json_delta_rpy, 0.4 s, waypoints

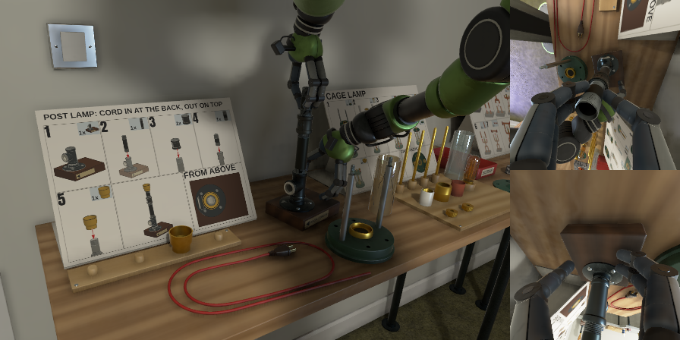R 613 -242 62, 11 41 -90, -94 -25 -23, 60, tips 0 -39 145, 12 39 146, -12 38 147. L 594 -178 282, -21 1 -98, 98 0 -21, 18, tips 0 18 145, 12 -16 146, -12 -17 146. Base. Camera -98 335 451, 81 -46 -36, -48 -88 5

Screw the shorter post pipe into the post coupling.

{"right": {"position": {"x": -5.4, "y": 0.6, "z": -8.8}, "rotation": {"roll": 0.3, "pitch": -0.6, "yaw": 0.3}, "grip": 0.57, "thumb": {"thumb_x": 0.0, "thumb_y": 0.1, "thumb_z": 0.2}, "index": {"index_x": 0.0, "index_y": 21.0, "index_z": 1.0}, "middle": {"middle_x": 0.0, "middle_y": 0.4, "middle_z": 0.2}}, "left": {"position": {"x": 2.2, "y": -1.1, "z": 0.2}, "rotation": {"roll": -0.1, "pitch": -0.4, "yaw": -27.8}, "grip": 0.02, "thumb": {"thumb_x": 0.0, "thumb_y": -12.2, "thumb_z": -4.1}, "index": {"index_x": 0.0, "index_y": 8.0, "index_z": -1.9}, "middle": {"middle_x": 0.0, "middle_y": 8.0, "middle_z": -3.0}}, "base": {"forward": -0.1, "left": 0.0, "turn_left": 0.0}}
